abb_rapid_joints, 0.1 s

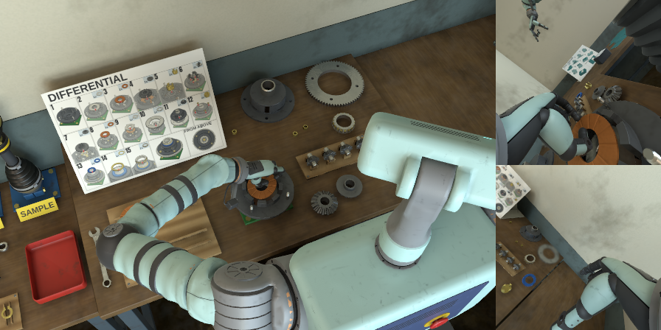R joints 70 142 -55 121 142 -68 24, 305 -454 443, -1 0 -100, 100 0 -1, 61, tips 13 -11 103, 13 89 104, 5 37 63. L joints 54 49 -72 100 122 -34 -52, 404 27 91, 2 -36 -93, 0 93 -36, 7, tips 14 -24 90, 15 -52 92, 5 -36 55. Torso joints 301. Base. Camera -156 301 1180, 49 -18 -85, -37 -93 -1
T_ROB_R: MoveAbsJ [69.8,142.1,-54.7,121.4,142.5,-68.0,23.6], vmax, fine, tool0;
T_ROB_R: g_MoveTo 60.8;
T_ROB_R: Set_thumb [12.7,-10.6,103.2];
T_ROB_R: Set_index [13.2,88.9,103.9];
T_ROB_R: Set_middle [5.3,36.8,62.5];
T_ROB_L: MoveAbsJ [54.3,49.3,-72.4,100.4,122.2,-33.6,-52.5], vmax, fine, tool0;
T_ROB_L: g_MoveTo 7.1;
T_ROB_L: Set_thumb [14.5,-24.4,90.5];
T_ROB_L: Set_index [14.8,-51.8,91.7];
T_ROB_L: Set_middle [5.5,-36.4,55.1];
Set_torso [300.9];
Set_base [0.0,0.0,0.0];

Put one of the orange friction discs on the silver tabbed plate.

T_ROB_R: g_MoveTo 60.7;
T_ROB_R: Set_thumb [12.6,-10.3,103.3];
T_ROB_R: Set_index [13.1,89.0,104.1];
T_ROB_R: Set_middle [5.4,36.6,62.8];
T_ROB_L: MoveAbsJ [52.5,48.1,-71.8,98.7,122.4,-33.9,-54.6], vmax, fine, tool0;
T_ROB_L: g_MoveTo 3.3;
T_ROB_L: Set_thumb [14.5,-26.3,89.1];
T_ROB_L: Set_index [15.7,-47.5,89.5];
T_ROB_L: Set_middle [5.5,-36.4,55.0];
Set_base [0.0,-0.2,0.0];
